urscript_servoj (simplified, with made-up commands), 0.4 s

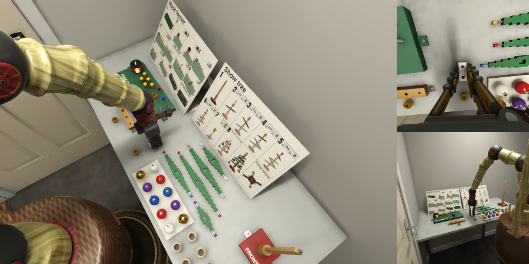R joints -16 13 45 96 0 26 -149, 495 133 26, 0 0 -100, -25 -97 1, 22. Torso joints 244. Base. Camera 350 -272 877, 32 33 -89, 73 -69 1
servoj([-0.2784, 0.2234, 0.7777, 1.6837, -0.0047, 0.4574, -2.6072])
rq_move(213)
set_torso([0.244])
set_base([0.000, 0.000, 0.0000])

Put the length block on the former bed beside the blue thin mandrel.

servoj([-0.2791, 0.2102, 0.7709, 1.6907, -0.0044, 0.4695, -2.6068])
rq_move(255)
set_base([0.000, 0.000, -0.0001])
